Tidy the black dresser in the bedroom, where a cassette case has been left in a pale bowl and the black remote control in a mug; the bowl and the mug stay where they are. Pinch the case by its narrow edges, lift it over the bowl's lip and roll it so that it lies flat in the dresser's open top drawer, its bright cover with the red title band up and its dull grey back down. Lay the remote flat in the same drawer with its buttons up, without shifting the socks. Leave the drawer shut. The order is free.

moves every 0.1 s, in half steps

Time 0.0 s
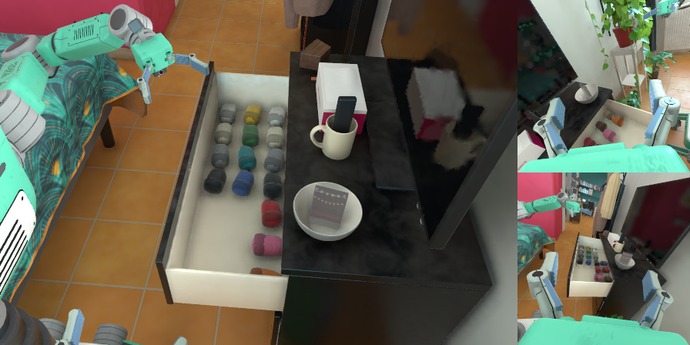C547 R467627302526509596597496475116e405600184 L465632430559516420419513443116e358658490

R497498497 L499496499
B504503498
B513512493
B526523486
B536532480
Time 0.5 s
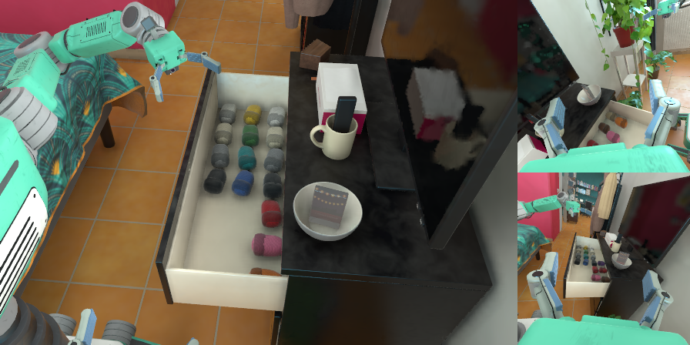C547 R473627303528509596596496472116e407600187 L474631430557516419418513445116e367658494

B541535478
L499502510 B540534478
B533528482
B522518488
R492496490
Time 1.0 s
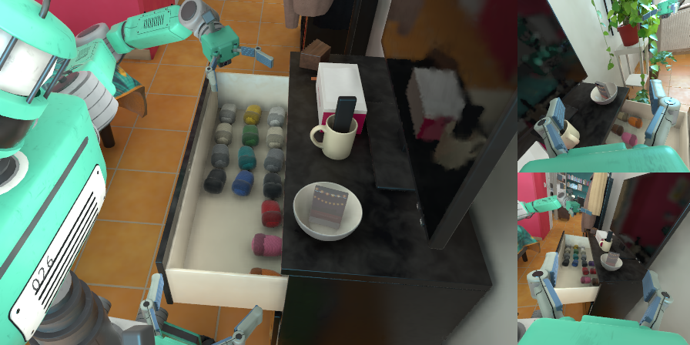C547 R490627313534510594594496467116e416600199 L499633441551515415414512450116e396658508

hold
hold
hold
hold
hold
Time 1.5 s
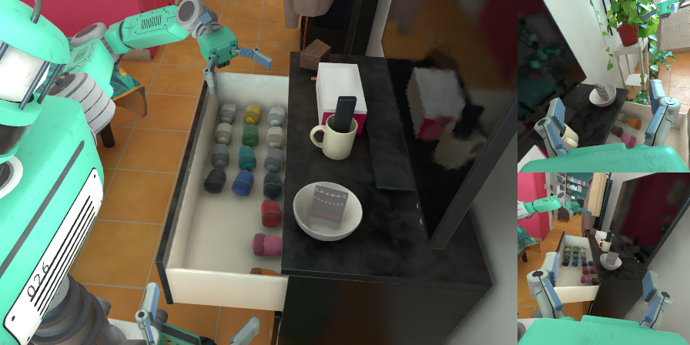C547 R489627310534509594594496466116e416600198 L498631437551516416414513450116e397658507

hold
hold
hold
hold
L497496497
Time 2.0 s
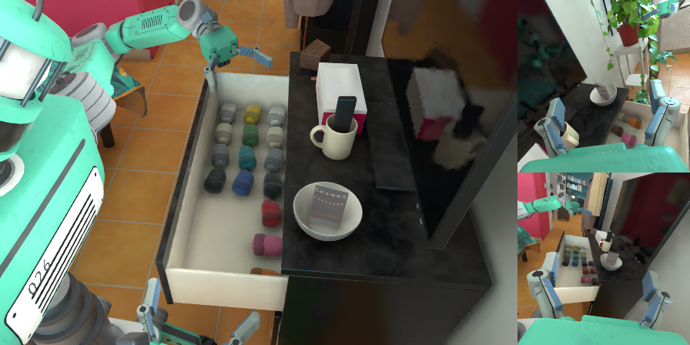C547 R489627311534509594594496467116e417600199 L498632439551516416414513450116e397658508

hold
hold
hold
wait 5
L513502506504504501467
L531508517510506504500
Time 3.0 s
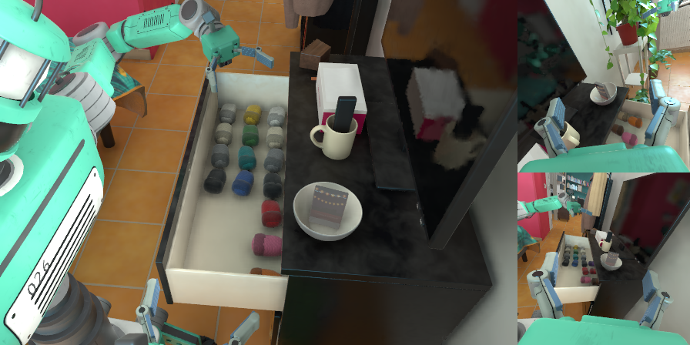C547 R489627311534509594594496466116e416600199 L500632440550518415413513452116e398658508

L555518528516512509500
L570524536522516512500
L583528542526518513500
L592532545529518513500
L594532545530518514500
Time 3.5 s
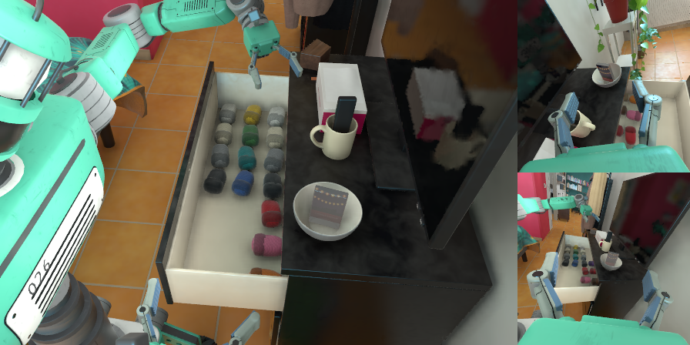C547 R489627311534509594594496466116e416600199 L520640450534539415406512468083e419646512

L594532545530518514500
L593532543530518514500
L594534542530518514500
L594534539530518514500
L591532539529518513500
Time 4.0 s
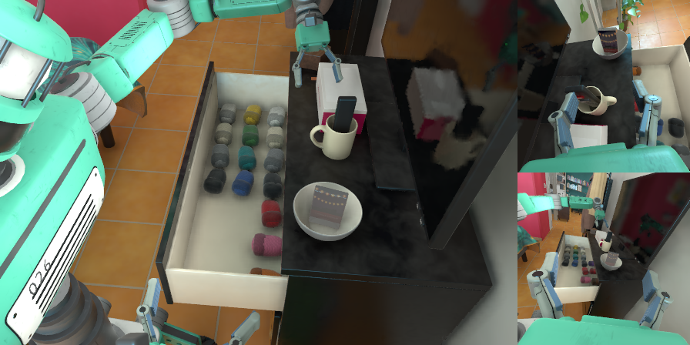C547 R489627311534509594594496466116e416600199 L544649461513563424401505487083e450631505

L580528534526516510500
L567524528522514509500
L548516519516510506500
L532510512513506504500
L514502505
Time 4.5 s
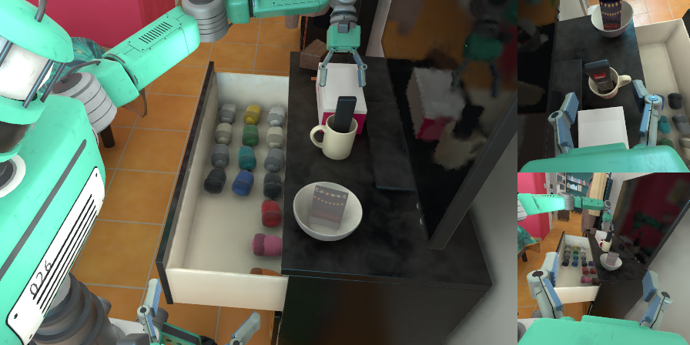C547 R489627311534509594594496466116e416600199 L558655467502574433400500498083e473624490

hold
L497496500
L497496500
L497498497
L499508489
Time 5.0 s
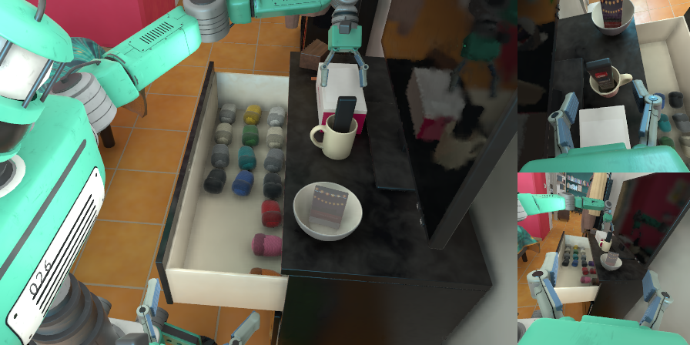C547 R489627311534509594594496466116e416600199 L559655467502574433400500498083e474623490

L499520480
L500534467500502500500
L499542462
L501540460
L501532466
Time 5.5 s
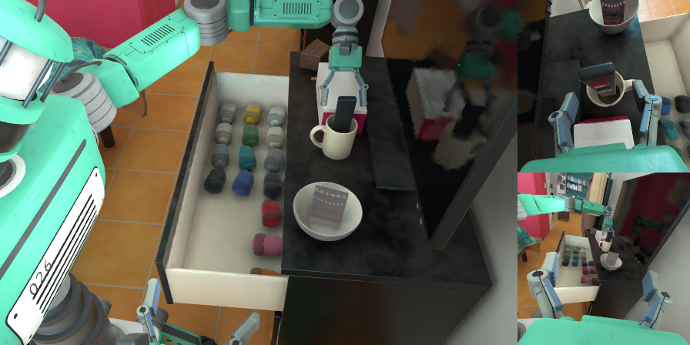C547 R489627311534509594594496467116e416600199 L559665459501574433400500499083e474626491

L500522476500502500500
L499514483e507516495
L498506490e505514497
Le505506497
hold
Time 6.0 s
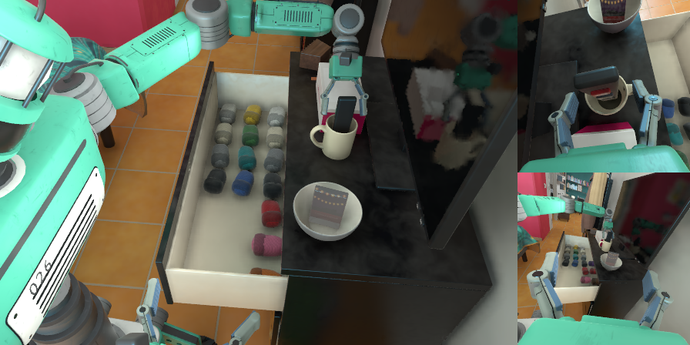C547 R489627311534509594594496467116e416600199 L560668456500574433400500500083e474628490

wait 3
L496494499
hold
L496494499
hold
hold
L497494497500500500460
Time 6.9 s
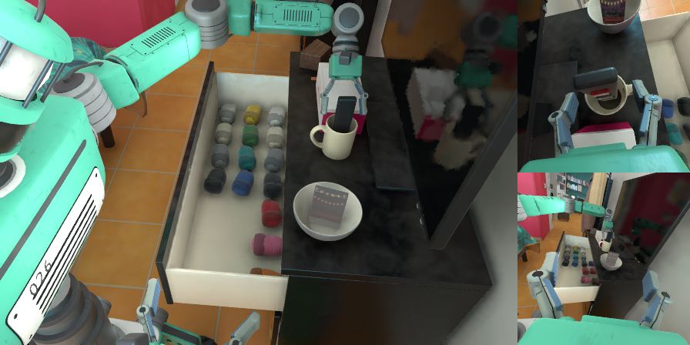C547 R489627311534509594594496467116e416600199 L559668456500574433400500499083e474628491

L497494497500500500460
L497496497500500500460
hold
hold
L499496499501500499470
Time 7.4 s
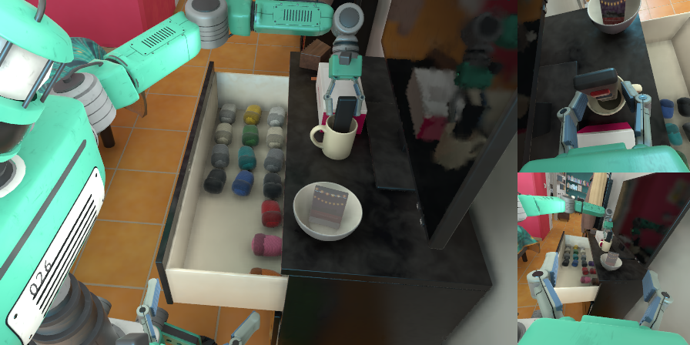C547 R489627311534509594594496467116e416600199 L559668456500574433400500499044e474628491

hold
hold
L497496500500500500492
hold
L497496497
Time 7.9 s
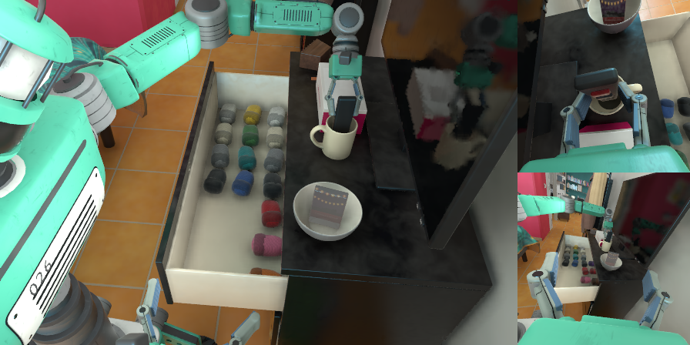C547 R489627311534509594594496467116e416600199 L559668456500574433400500499043e474628491

L497496497
hold
L497488497
L497472497
L497446497
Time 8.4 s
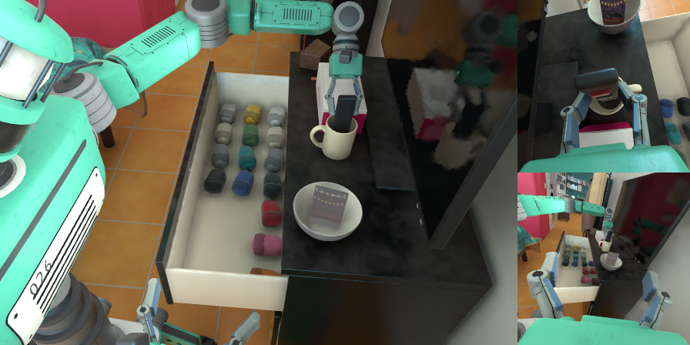C547 R489627311534509594594496467116e416600199 L559666456500575433400500499043e474627491

L497418497
L497396497
L496384496
L490384493500504497500
L477388487499512489500e501468490
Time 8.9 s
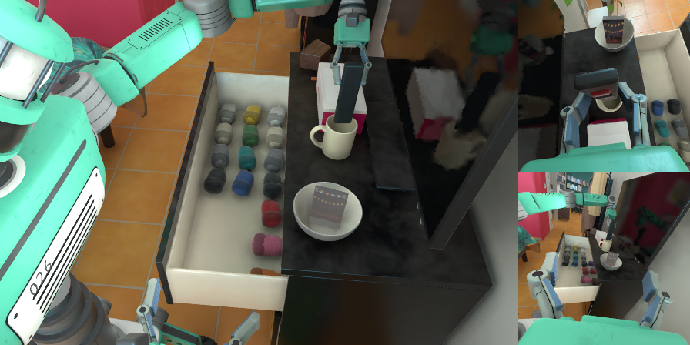C547 R489627311534509594594496467116e416600199 L559642456500575433400501500043e475618487

L462404482499520480500
L446432476499524475500
L439462472498528472500
L436486469498530472500
L439504469498530472500
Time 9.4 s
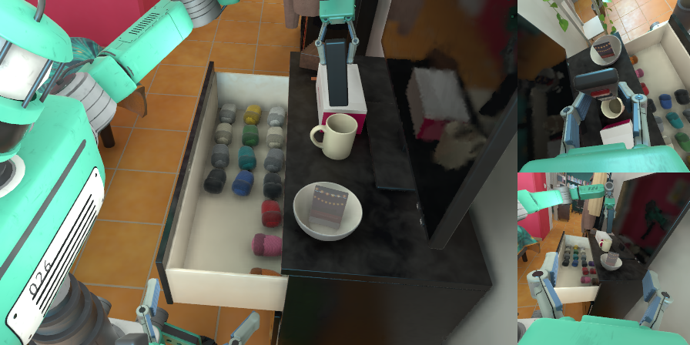C547 R489627311534509594594496467116e416600199 L547627450502574433405522521043e466617494

R499498499 L439516469498530472500
L440524471498530472500
L442526472498528472500
L443530473497528473500
L443532473498530472500
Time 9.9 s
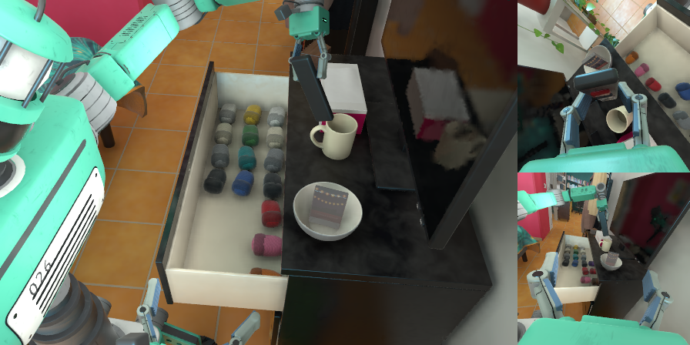C547 R489627311534509594594496467116e416600199 L532634443504573431421545543043e454624503

L446534473498530472500
L449536473498530472500
L450538474500530473500
L450540474500528473500
L452542476498528472500
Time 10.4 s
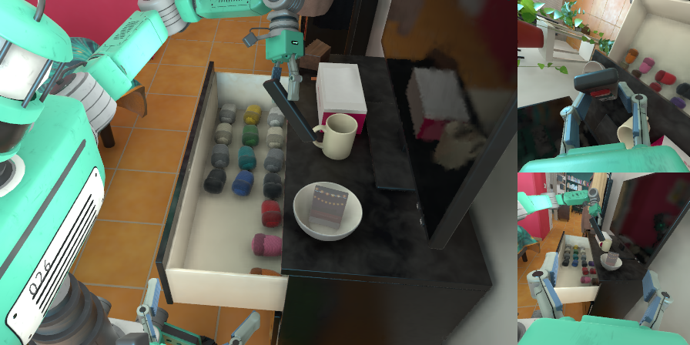C547 R489627311534509594594496467116e416600199 L519644437504571430448561560043e444632507

L453544477498528472500
L456546477498530472500
L459548477500530473500
L461550478500528473500
L462550479498528472500
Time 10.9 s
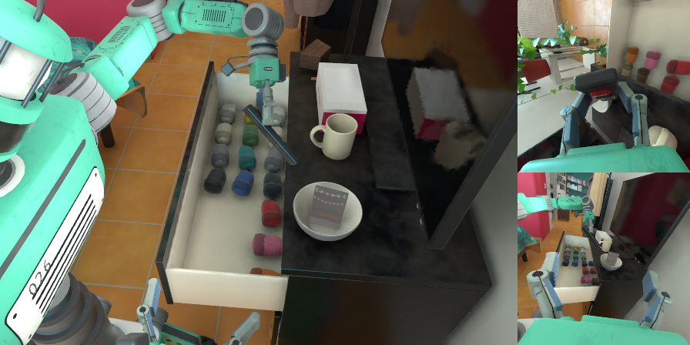C547 R489627311534509594594496467116e416600199 L509657431503570428482571568043e435638510

L462552479498528472500
L465552479498528472500
L466554481498528472500
L466554481500530470500
L468554482501528472500
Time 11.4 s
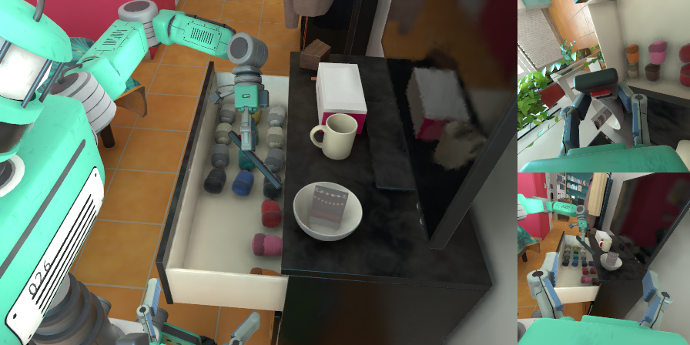C547 R489627311534509594594496467116e416600199 L500672426502568427518572567043e428643511

L469556483500528473500e489502501
L472556483498528472500
L472556483500528470500
L472558483500528470500
L474558484498530472500
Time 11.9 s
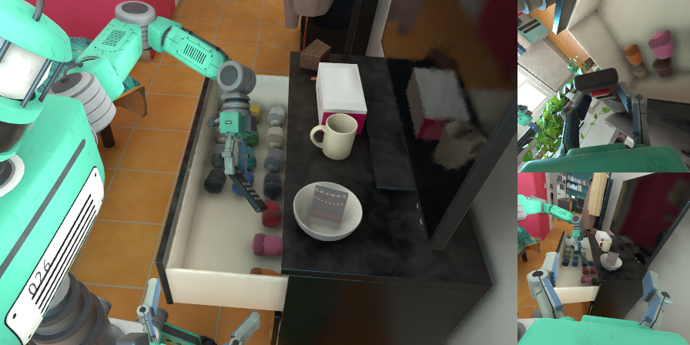C547 R489627311534509594594496467116e417600199 L493688422501567426551564558043e424644511

L477560484498530472500
L477558484500528470500
L477558484501528472500
L477560487501528472500
L479560487500528470500
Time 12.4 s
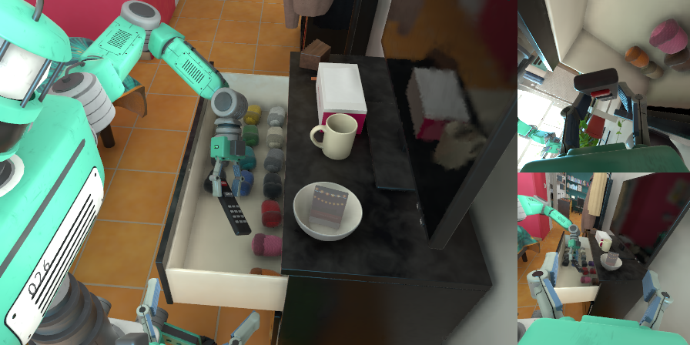C547 R489627311534509594594496466116e416600199 L488704418498567425578548541043e427644511

L479562487498528472500
L481560485498528472500
L481562485500528470500
L482560487500528470500
L481562488500528470500
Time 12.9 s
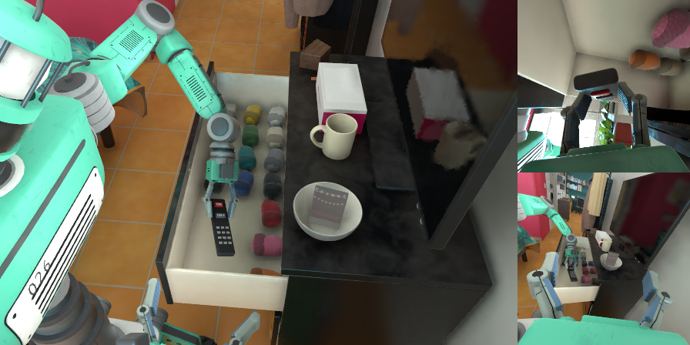C547 R489627311534509594594496466116e417600199 L483721415497566425595526519043e436643510

L482562490500528470500
L484560488500528473500
L484554488501526474500
L487544491500522479500
L490530493499514486500
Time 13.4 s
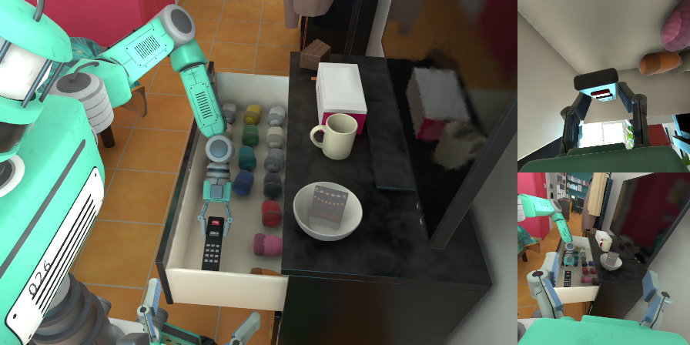C547 R489627311534509594594496466116e417600199 L479736412495567426600503496043e449644506

L496512496500506492500
hold
hold
L499510501
L499528501
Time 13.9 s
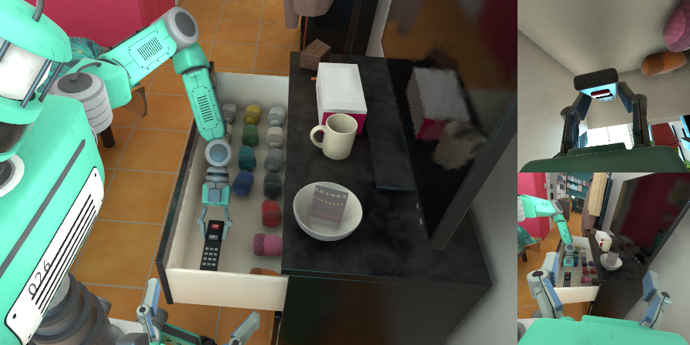C547 R489627311534509594594496467116e417600199 L479739412495567426600500493043e451645505

L499542501
L500546500
L501546501500500500500
L500540503
L499532501
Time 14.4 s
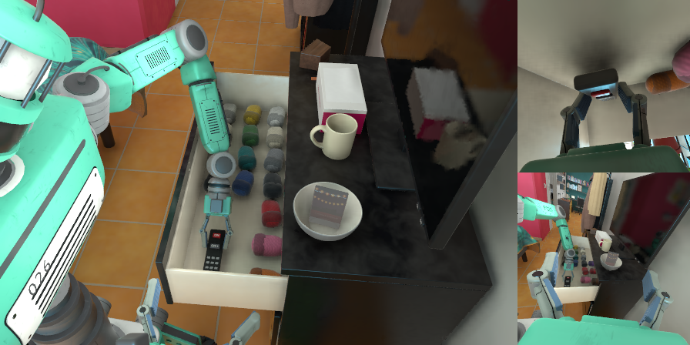C547 R489627311534509594594496466116e416600199 L479751412494567426600500493043e456651502

L499526501
L500518500
L500512500
L499504499
hold
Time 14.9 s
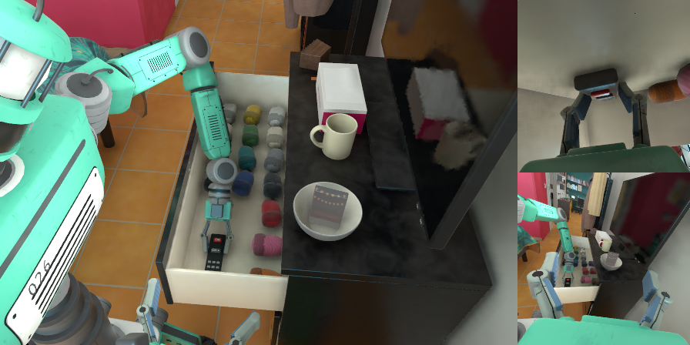C547 R489627311534509594594496467116e417600199 L480756412495567426600499493043e458654500

hold
L500496500500500500500
hold
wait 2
L499498499500500500540
L499498499500500500540
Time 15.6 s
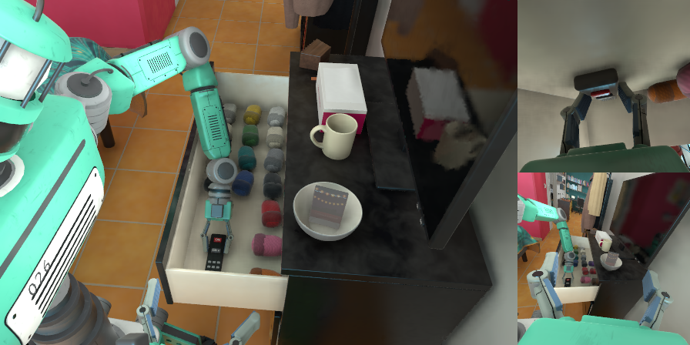C547 R489627311534509594594496467116e416600199 L480756412495567426600499493044e458654500

L497498500500500500540
L499496499500500500539
L499496499
hold
hold
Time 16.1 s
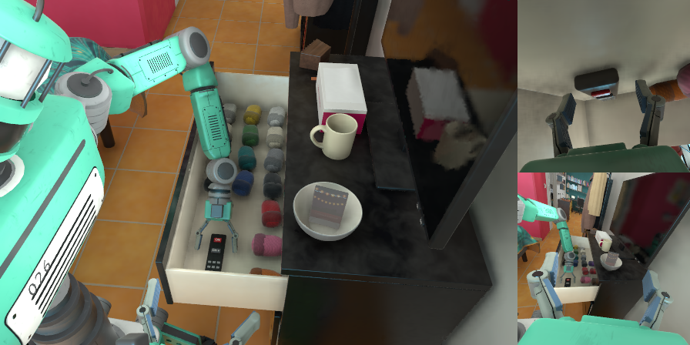C547 R489627311534509594594496467116e416600199 L480756412495567426600499493090e458654500

hold
hold
L497484500
L499466501501500501500
L503440503
L511418502
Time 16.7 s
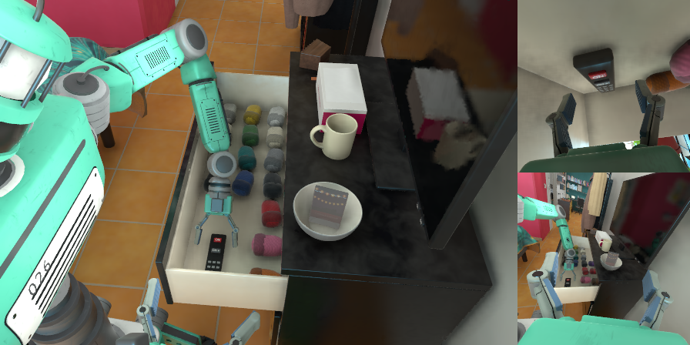C547 R489627311534509594594496467116e417600199 L480748413495567426600500493090e456650502

L520402505
L530394505
L536392508500502500500
L540392509500504500500
L540394509503506500500
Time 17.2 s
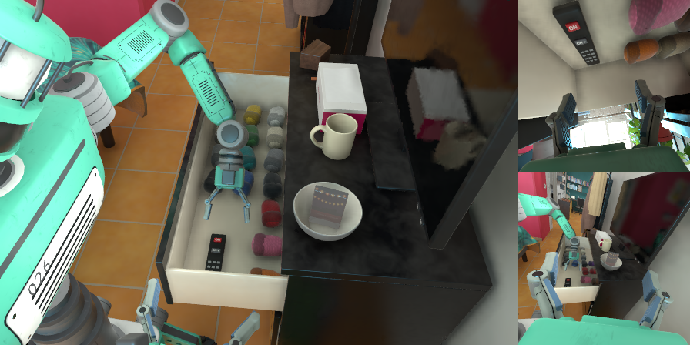C547 R489627311534509594594496467116e417600199 L489722415494568427600500492090e444641508

L541394508503508500500
L541392508503508500500
L543392509503508500500
L546394506503508500500
L548396503503508500500
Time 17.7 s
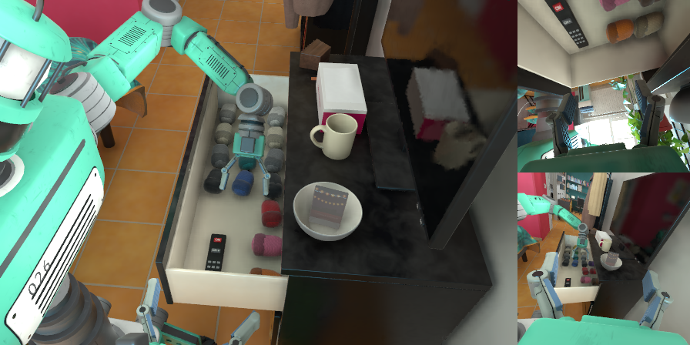C547 R489627311534509594594496467116e417600199 L500695417489570429599500485090e442638508

L555400498503508500500
L561406495503510500500e556464480
L569412489503510500500
L576420485503508500500
L584428479501508499500
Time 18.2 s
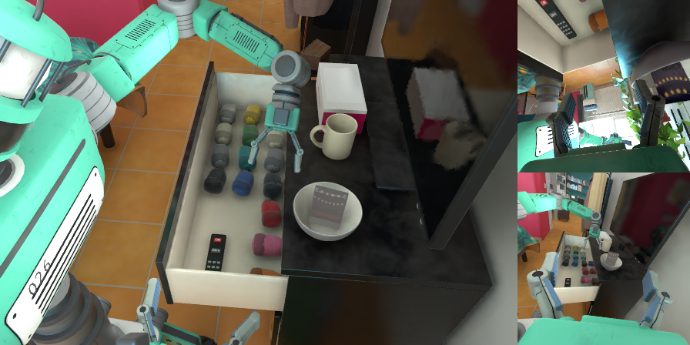C547 R489627311534509594594496466116e417600199 L518673415484572432597500478090e456628502

L588438474504508498500
L592450470504508498500
L595462467504506498500
L587478466501506499500
L575488468501504499500
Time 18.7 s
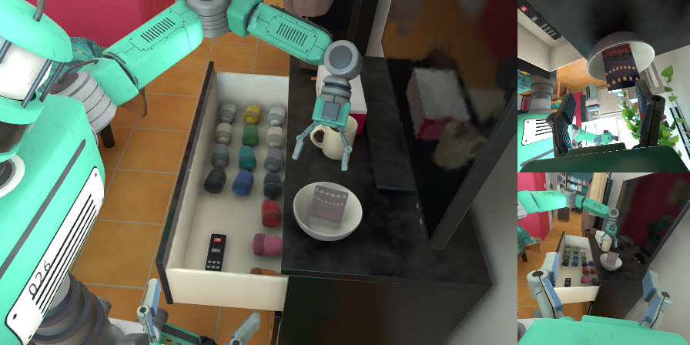C547 R489627311534509594594496466116e416600199 L541664408480574435596501471090e477618486

L554494476501504499500
L534496483
L516496491501500499500
L505498497
hold
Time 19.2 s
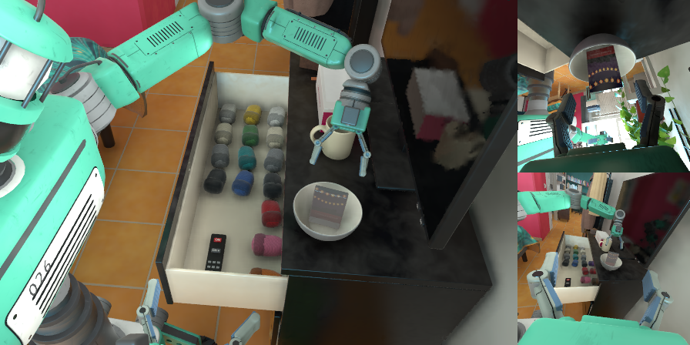C547 R489627311534509594594496467116e416600199 L549663404479574436595500470090e484616478

hold
hold
hold
L495506490
L492520479
L488534468
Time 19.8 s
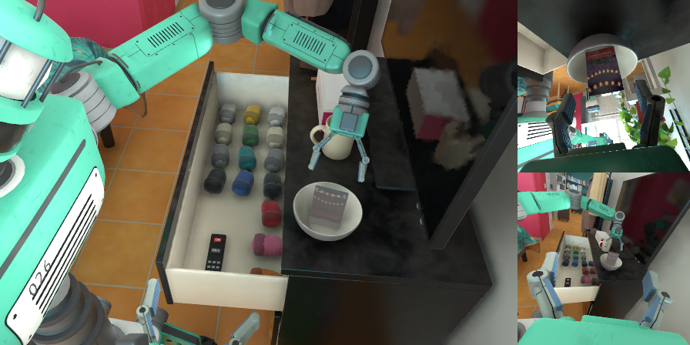C547 R489627311534509594594496466116e416600199 L548667402479574436595500470090e484617477

L488540462
L488540462e516522488
L490534469
L492524476
L492516485
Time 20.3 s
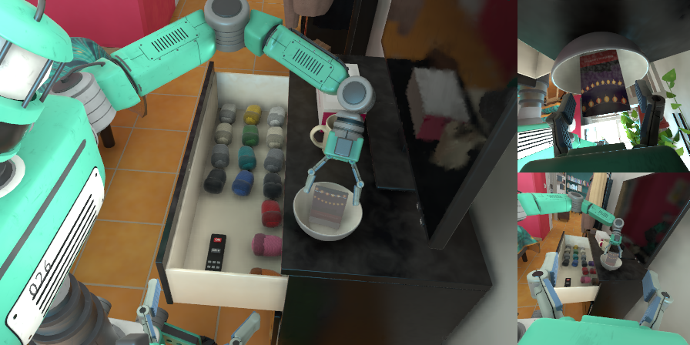C547 R489627311534509594594496467116e416600199 L546676394479574436595500470090e487621475

hold
L497500497
hold
hold
L499496501500500500475
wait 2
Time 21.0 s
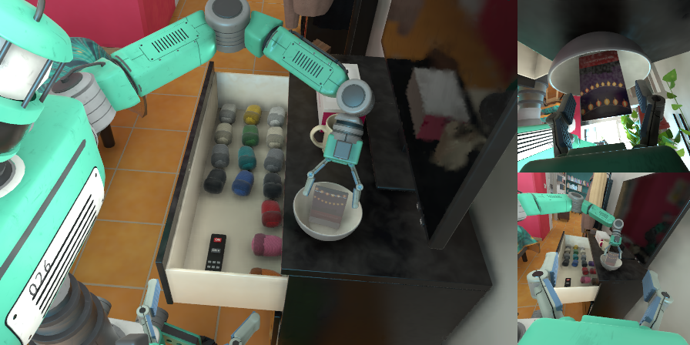C547 R489627311534509594594496467116e416600199 L546677394479574436595500470090e487621475

hold
hold
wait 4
L499498499
hold
L499498499501500499496
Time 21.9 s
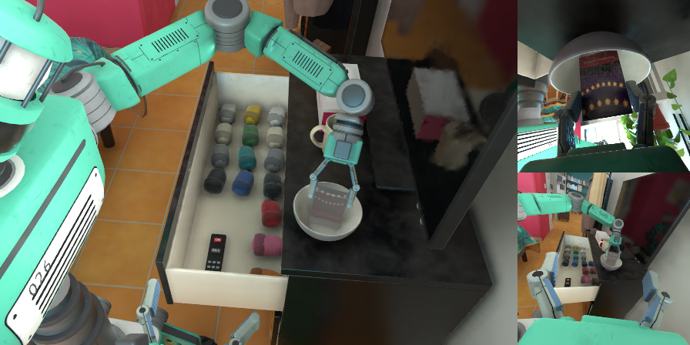C547 R489627311534509594594496467116e416600199 L545677394479574436595501470068e487621475

hold
hold
hold
L499480499
L499458499
L497428500
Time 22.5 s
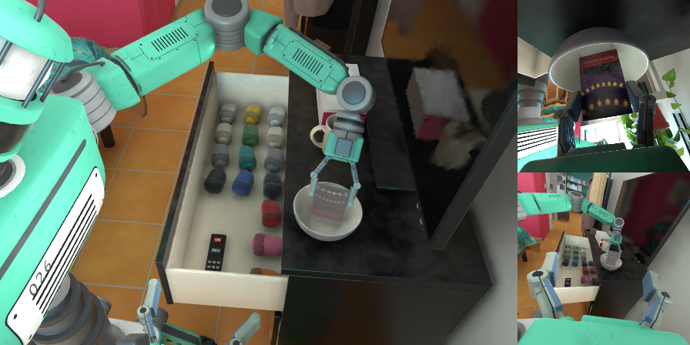C547 R489627311534509594594496467116e416600199 L546673393480575437595500470068e487619475

L493408502
L485394508504498498500
L471398520510498498500
L448428540522498496500
L428466556531498496500e450470538
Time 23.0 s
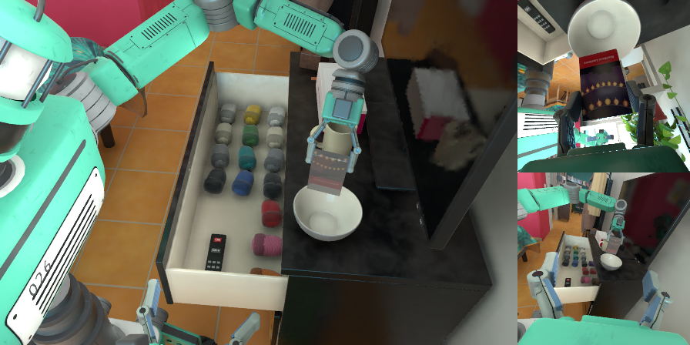C547 R489627311534509594594496467116e416600199 L540651398482580442596501471068e480608478

L421504564538496494500e447484544
L421532564538496494500
L424552558539496495500
L428564553539496495500
L432572549541496494500
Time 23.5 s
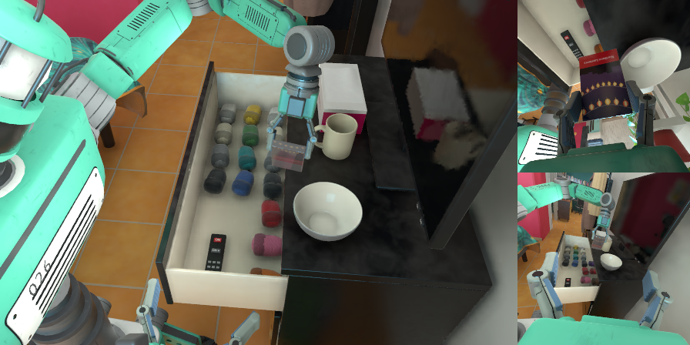C547 R489627311534509594594496467116e416600199 L521660413489595471597504476068e467606489

L436576544539496492500
L441580539539496492500
L444582536541496494500e507506498
L447586533539496495500
L449588530538496494500
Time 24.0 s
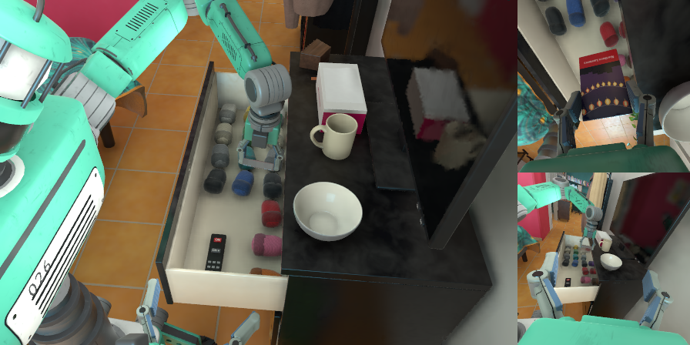C547 R489627311534509594594496467116e416600199 L506681423496600505598505481068e466607491

L452588527539496492500
L452590524539496492500e558494450
L455590524538496494500e570506440
L456592522538494494500e581520428
L459592519536494492500e589534410
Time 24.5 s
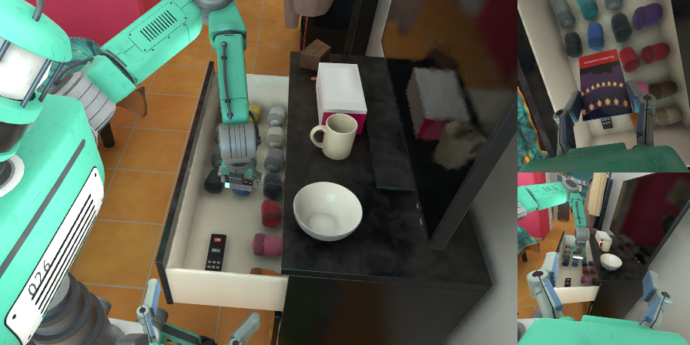C547 R489627311534509594594496466116e416600199 L495706430501592538599504487068e481608478

L460594518538496491500e592552400
L461594519536496492500e586570395
L463592518536496492500e576588394
L465582515532496494500e559590405
L471570511528496496500e541588419
